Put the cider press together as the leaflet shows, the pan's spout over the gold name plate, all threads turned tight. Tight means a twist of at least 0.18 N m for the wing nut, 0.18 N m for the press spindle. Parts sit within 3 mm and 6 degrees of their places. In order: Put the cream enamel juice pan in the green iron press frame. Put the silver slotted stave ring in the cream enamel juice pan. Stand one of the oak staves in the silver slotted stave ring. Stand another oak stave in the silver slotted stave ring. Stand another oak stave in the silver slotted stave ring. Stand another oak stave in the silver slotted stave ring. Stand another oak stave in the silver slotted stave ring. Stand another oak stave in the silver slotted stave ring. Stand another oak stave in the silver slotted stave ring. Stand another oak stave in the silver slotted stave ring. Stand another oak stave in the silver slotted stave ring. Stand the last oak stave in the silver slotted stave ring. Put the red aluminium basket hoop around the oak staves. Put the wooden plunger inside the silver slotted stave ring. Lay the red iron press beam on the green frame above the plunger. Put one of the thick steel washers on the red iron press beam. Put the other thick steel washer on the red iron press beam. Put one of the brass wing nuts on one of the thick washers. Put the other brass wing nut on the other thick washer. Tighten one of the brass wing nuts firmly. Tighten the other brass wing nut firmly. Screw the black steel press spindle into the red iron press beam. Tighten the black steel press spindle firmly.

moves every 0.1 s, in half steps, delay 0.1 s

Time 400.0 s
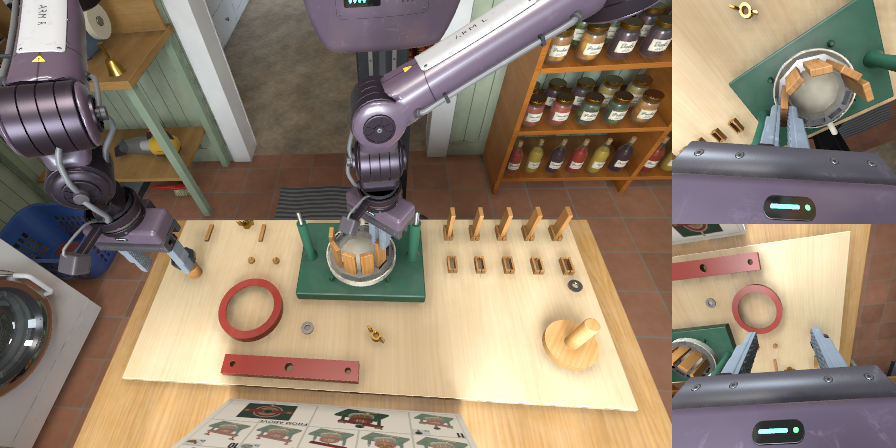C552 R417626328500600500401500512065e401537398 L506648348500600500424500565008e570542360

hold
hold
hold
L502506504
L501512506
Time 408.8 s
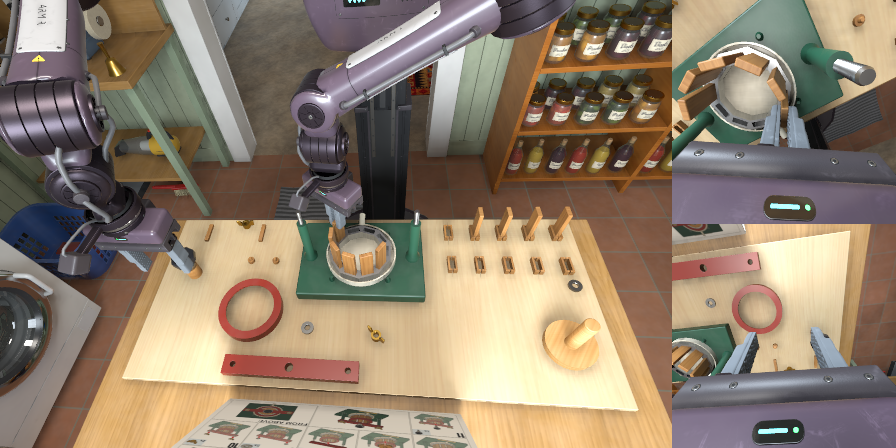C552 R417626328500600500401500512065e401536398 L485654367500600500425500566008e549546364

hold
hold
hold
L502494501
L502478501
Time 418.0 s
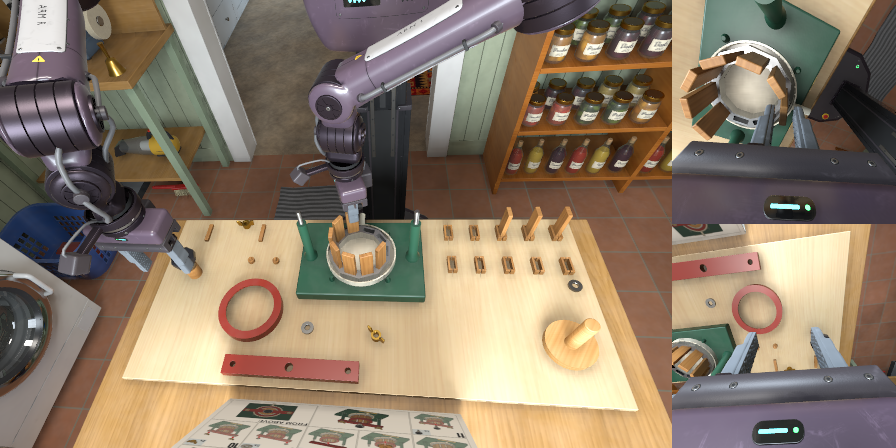C552 R417626328500600500401500512065e401536398 L493651371501600500478500597022e555543362

L530452502500488503500
L564462501500474500508
L604482501500456500500
L629500501500446500500
L638512503501442498500
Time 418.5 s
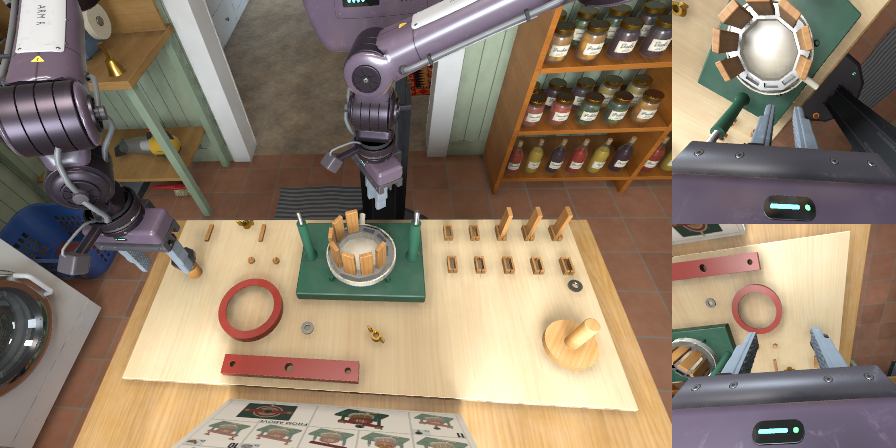C552 R417626328500600500401500512065e401536398 L514644371500600499449500586022e578539361

L638518503501442498500e626508524
L635522503500442500500e624508539
L634524502500442500500e627514554
L634528502500442500500e628526571
L634530502500444500500e627538591
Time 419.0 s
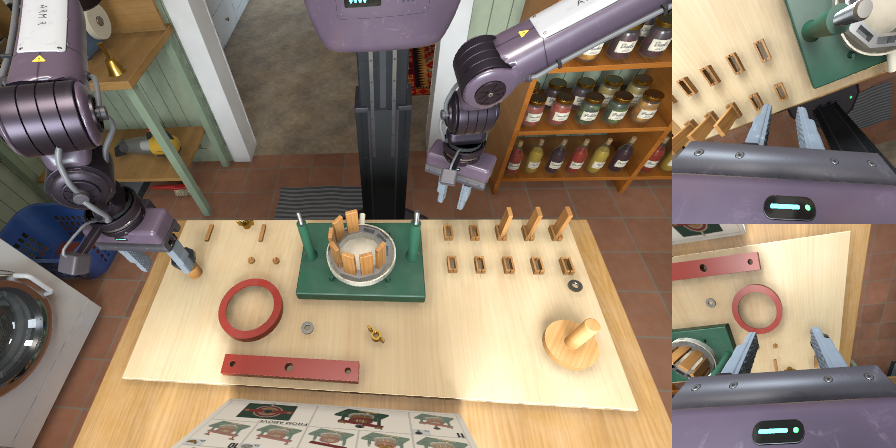C552 R417626328500600500401500512065e401537398 L551650371500600500410500544030e615543374

L629530501500446500500e617546606
L607526503501456498500
L576518503500470497500
L538510501498482499500
L513502500
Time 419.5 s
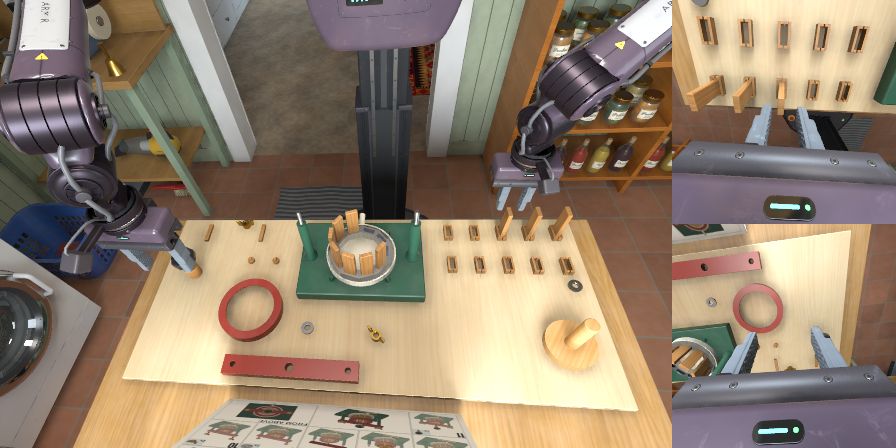C552 R417625328500600500401500512065e401536398 L576657371500600500400500510030e635549395

hold
hold
hold
hold
L499514502
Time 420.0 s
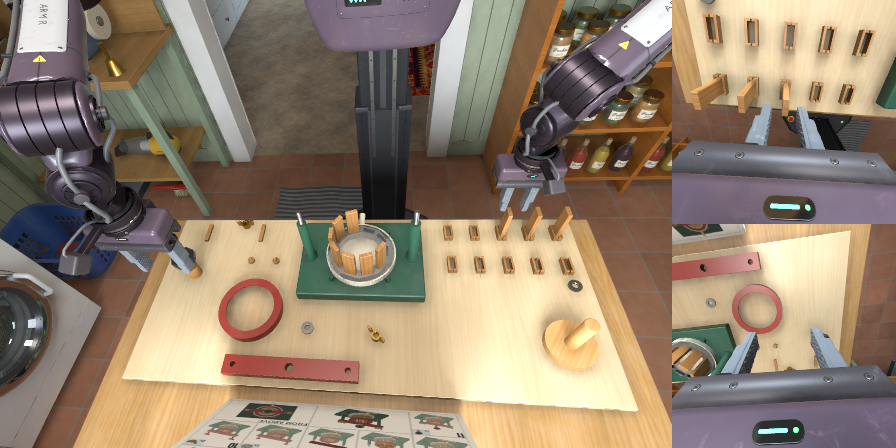C552 R417626328500600500401500512065e401536398 L576657371500600500400500509030e636550396

L497530500
L499530502
L500520500500500500470
L502510501
L500502503
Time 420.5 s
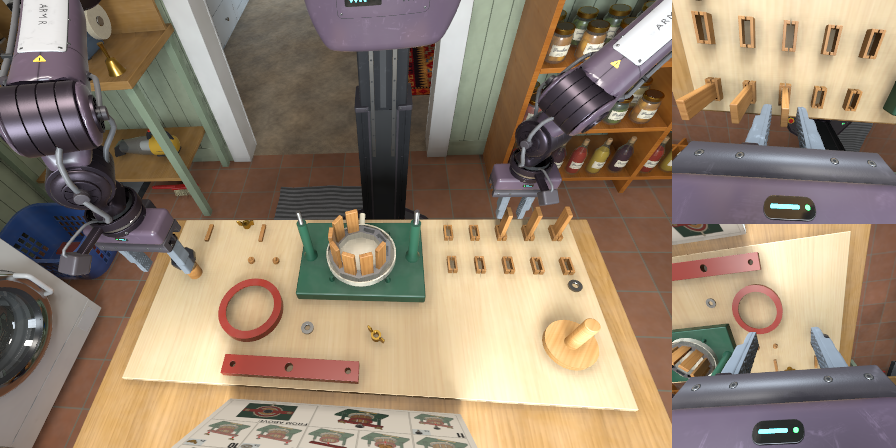C552 R417626328500600500401500512065e401536398 L576663370500600500400500509030e634552393

hold
hold
hold
hold
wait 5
L499480502
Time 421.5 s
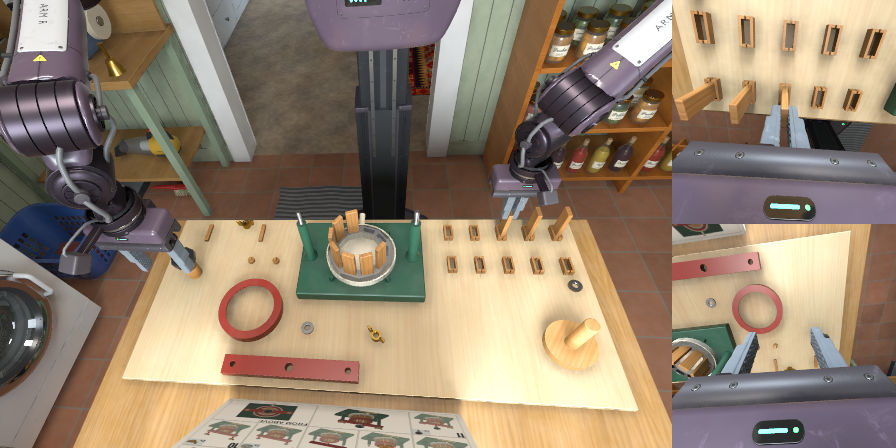C552 R417626328500600500401500512065e401536398 L576663371500600500400500509008e634552393

L496456502500498500500
L480432502500490500500
L456418503500480500500
L425416503500464500500
L398420501501450498500
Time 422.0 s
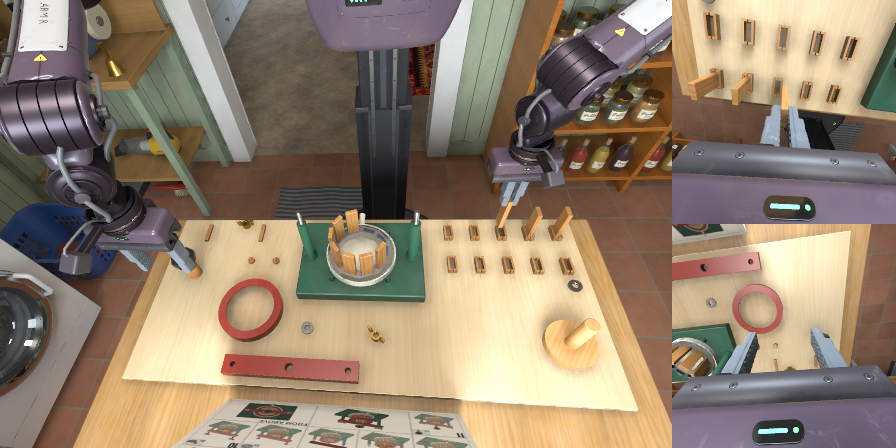C552 R417625328500600500401500512065e401536398 L569647371500600499400500497008e631547390

L381430499501444498500e403454401
L375440500502440501500e383436410
L374446501502438501500e376426427
L375452503500436500500e368444442
L372460503500436500500e366454458
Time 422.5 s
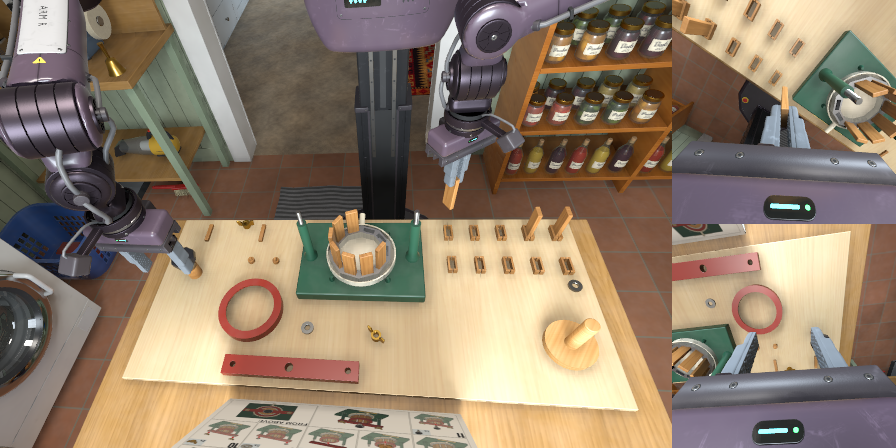C552 R417626328500600500401500512065e401536398 L535629370500600500417500445008e599531368

L371468502499436502500e371470470
L379484501499440502500e385496479
L397504502500448503500e397508489
L436532501500466503500e430518494
L476556501499486502500
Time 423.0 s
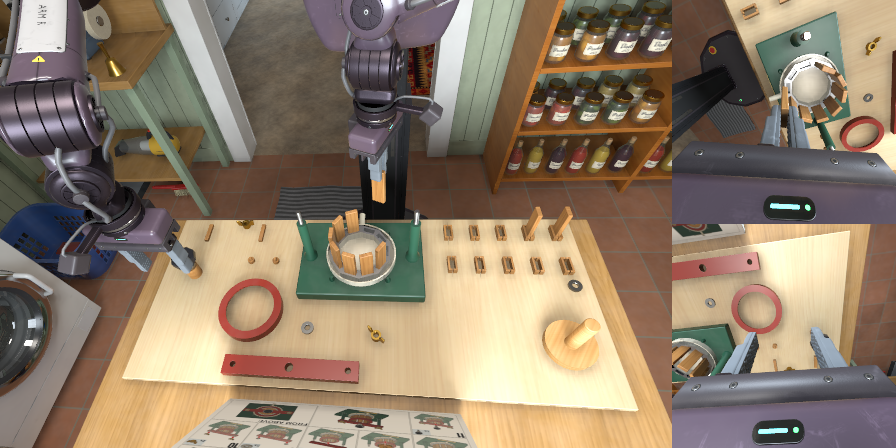C552 R416626328500600500401500512065e401536398 L503626370500600500457500410008e569529363

L499578502499496502500
L503586503
L503574503
L502552501
L502526501
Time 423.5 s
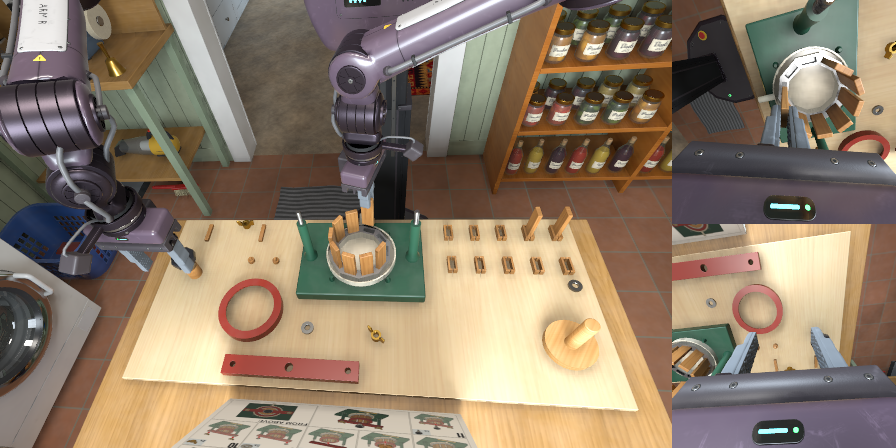C552 R417626328500600500401500512065e401536398 L501646370500600500461500408008e565541361

hold
hold
hold
hold
hold
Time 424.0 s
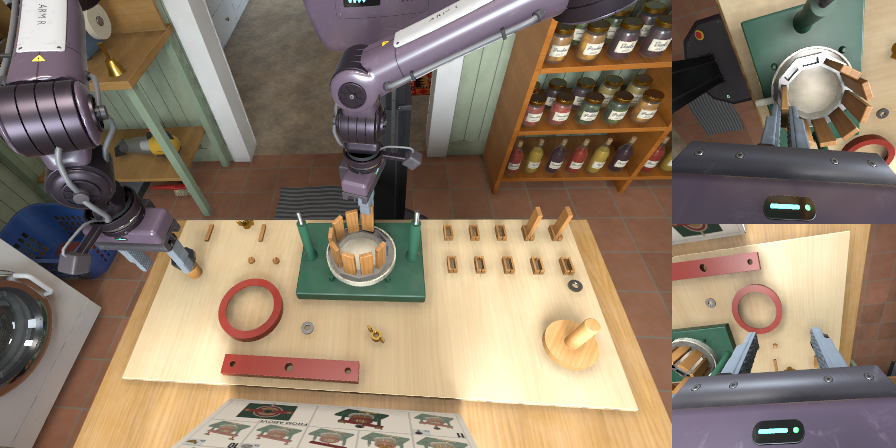C552 R417626328500600500401500512065e401536398 L501648370500600500461500408008e565542361

L503504503
L505510504
L505516504e492506501
L503520503
L502520504
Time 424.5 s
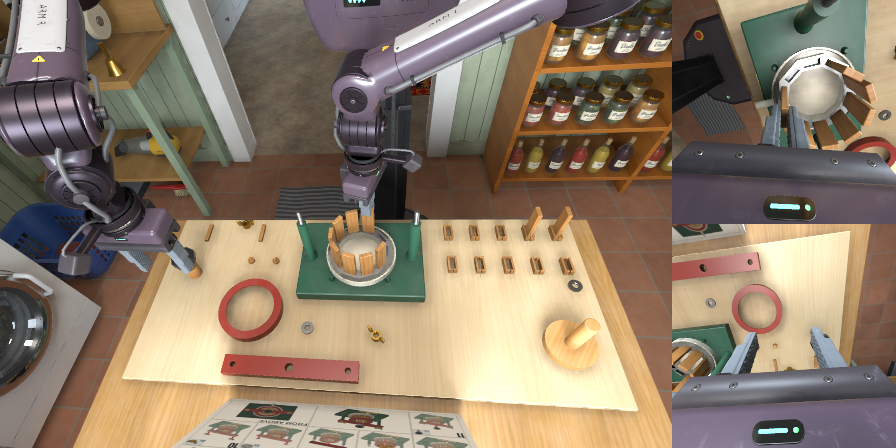C552 R417626328500600500401500512065e401536398 L502651370500600500461500408008e564543361

L502516504
L503508503
hold
hold
hold
hold
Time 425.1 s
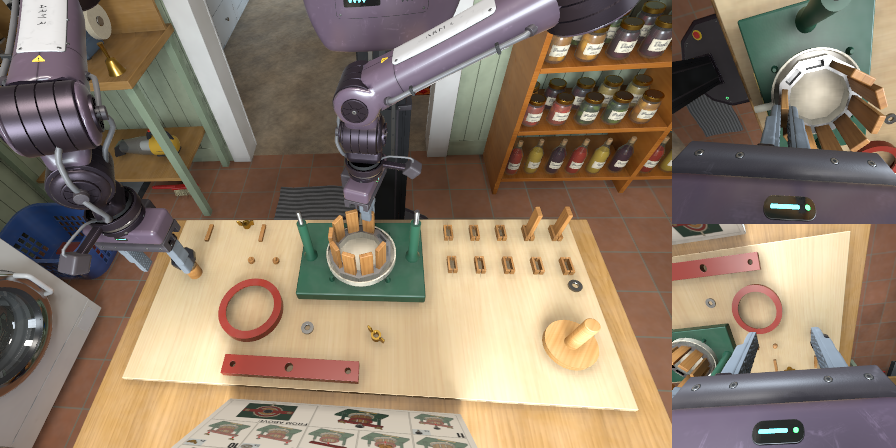C552 R417626328500600500401500512065e401536398 L502654371500600500461500408008e563545361

hold
hold
hold
L504500501500500500514
hold
L503500503
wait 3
L502488501
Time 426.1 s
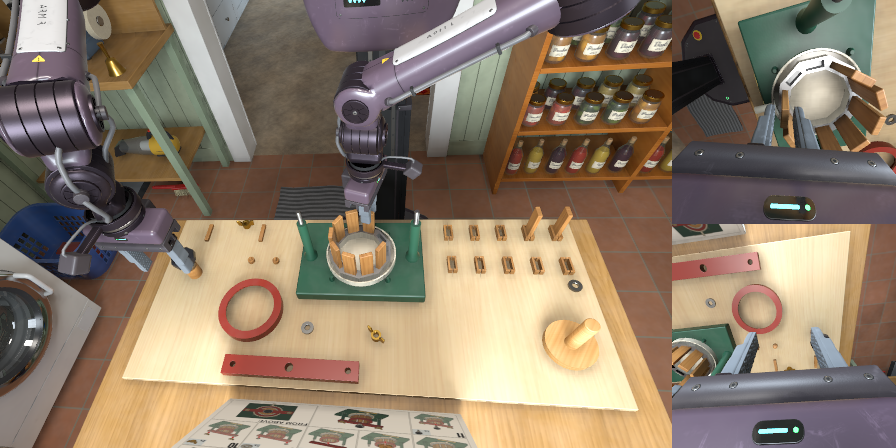C552 R417626328500600500401500512065e401536398 L502654371500600500461500408022e563545361

L502470501
L509458502500502500500
L520452504500508500500
L550460503500520500508
L588476501500534500500e576462506
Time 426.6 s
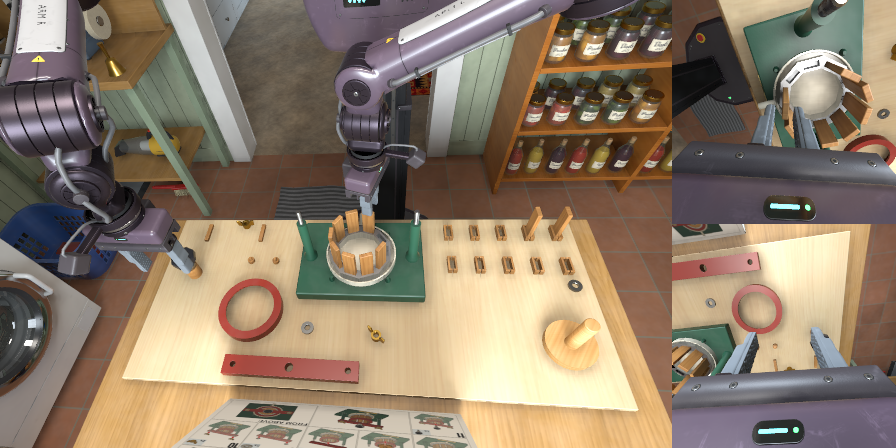C552 R417626328500600500401500512065e401536398 L505645371500600500456500410022e571538361

L615494500500544500500e593464513
L626504501500550500500e603474521
L629512501500552500500e612490528
L626516501500552500500e624522539
L624520502500552500500e638552556
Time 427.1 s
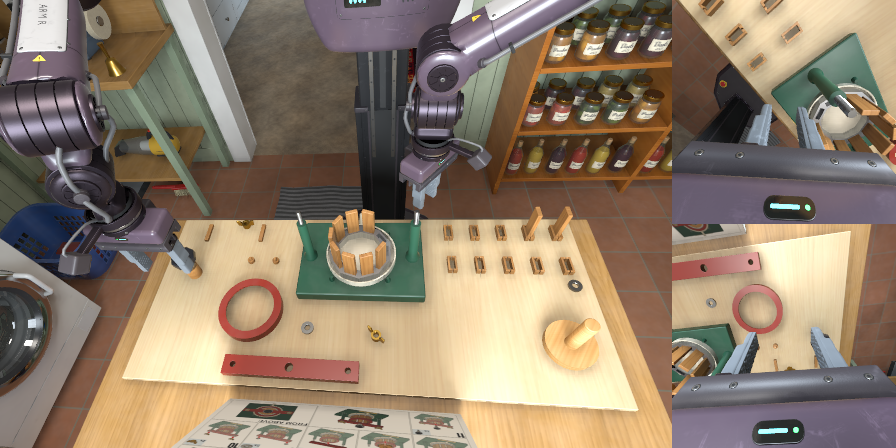C552 R417625328500600500401500512065e401536398 L537645370500600500422499438030e602534368

L626522501501552498500e643566578
L628524500501552498500e626560595
L629526501500552500500e609548607
L624526502498552499500e588534610
L617524501498548499500e566522602
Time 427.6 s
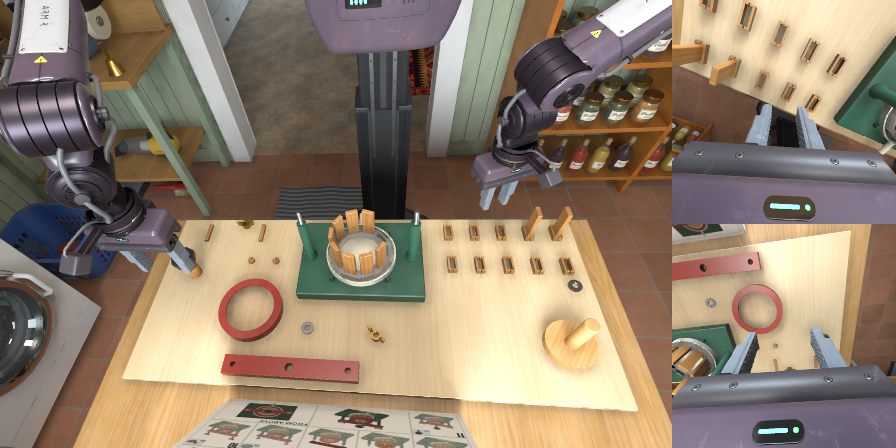C552 R417625328500600500401500512065e401536398 L572652370499600500401499483030e635548396

L595522501500540500500
L564514501500528500500
L534506500498514499500
L513502500498506499500
L502500501
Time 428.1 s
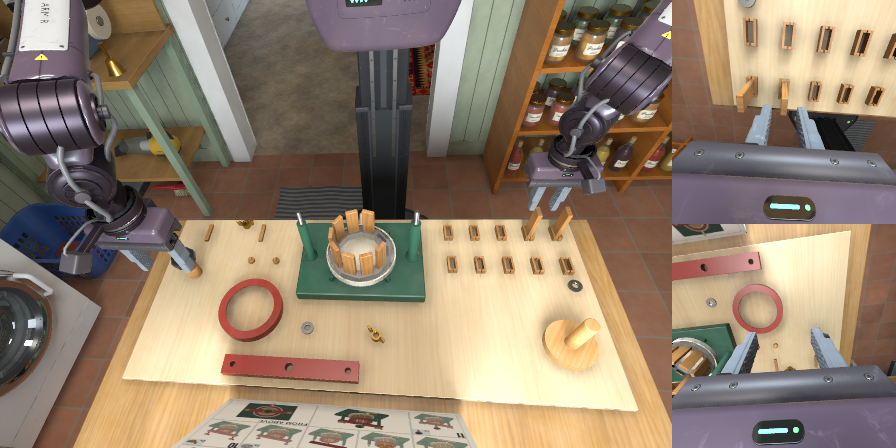C552 R417625328500600500401500512065e401537398 L591656369500600500400500510030e642550410

hold
hold
hold
hold
L497498500
hold
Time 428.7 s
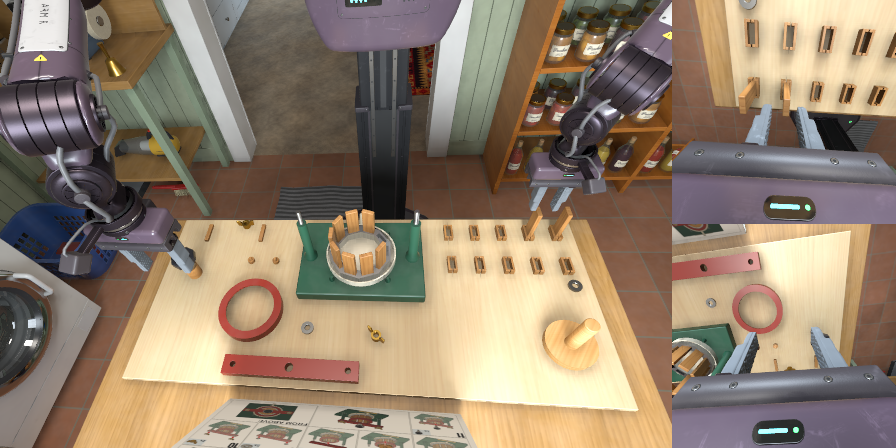C552 R417626328500600500401500512065e401537398 L591656369500600500401500510030e642550409

hold
hold
L497514503
L497530503500498500500
L500530503
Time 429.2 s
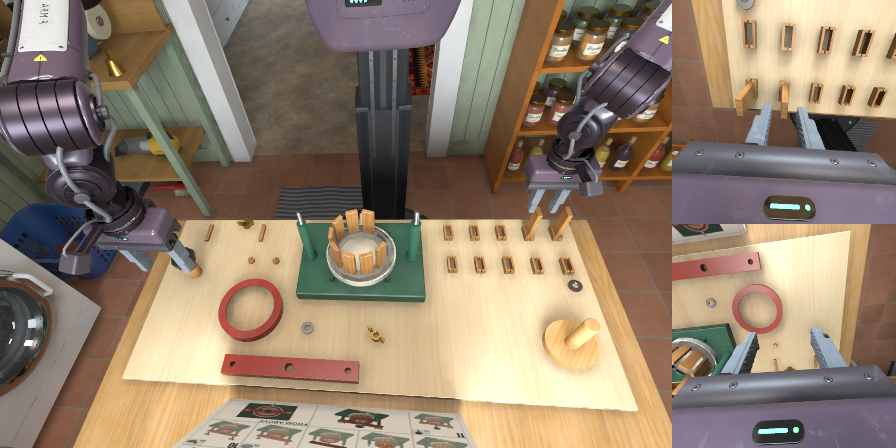C552 R417626328500600500401500512065e401537398 L590661369500600500400500510030e641551407

L500522503500500500470
hold
L499502504
L499498502
hold
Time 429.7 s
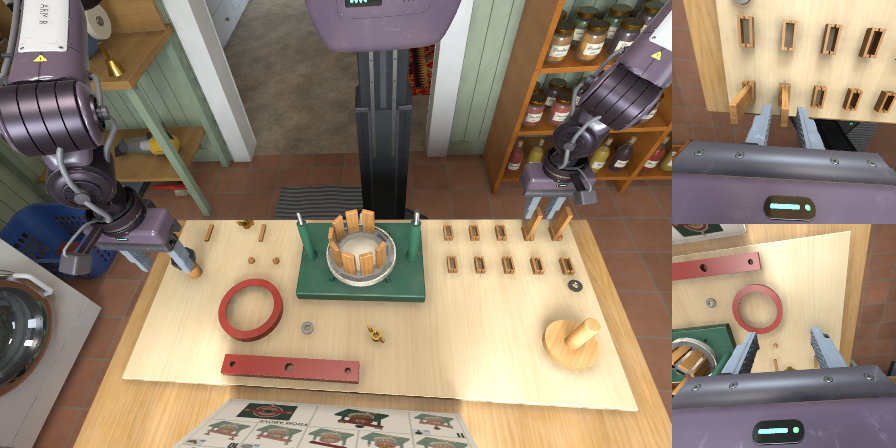C552 R417626328500600500401500512065e401537398 L590663370500600500400500510021e641552406

hold
hold
hold
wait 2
L500482503
L497462503
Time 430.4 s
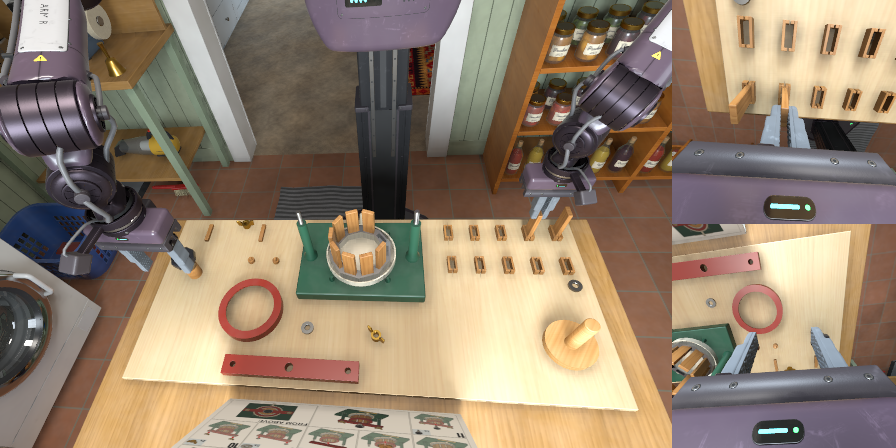C552 R417626328500600500401500512065e401537398 L590662369500600500400500510008e641551407

L483438502500496500500
L463422500500492500500
L432420498501484498500
L403426497503478500500
L387434495501476498500
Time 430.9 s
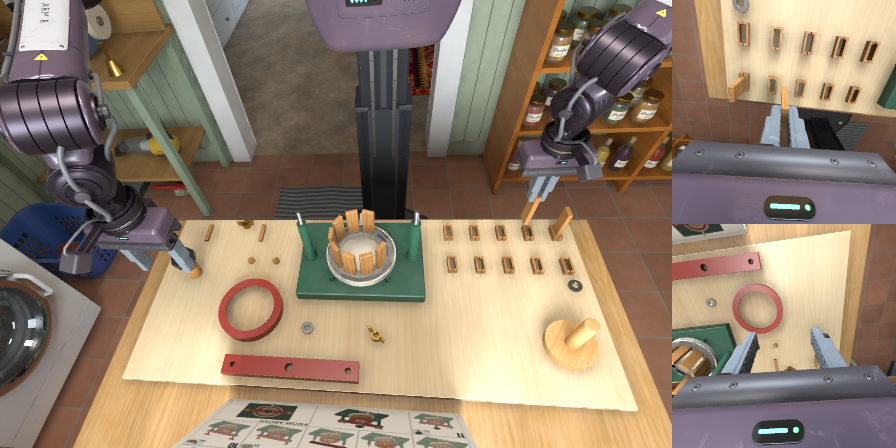C552 R417625328500600500401500512065e401537398 L579644369500600500400500500008e638547399

L380442494500474500500e422456391
L379448495502474501500e403438395
L379454495500474500500e388430406
L378460497500472500500e385442422
L378464497499472502500e378450440
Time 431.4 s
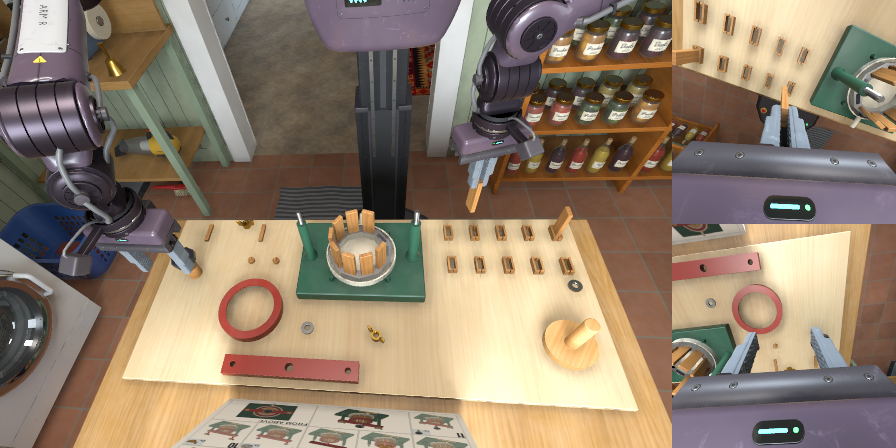C552 R417626328500600500401500512065e401536398 L546629367501600500403501476008e610532373

L376470496499472502500e375460453
L377478494500472500500e376482461
L387494495502474501500e391504471
L409514497500478503500e410518480
L449542499499488502500
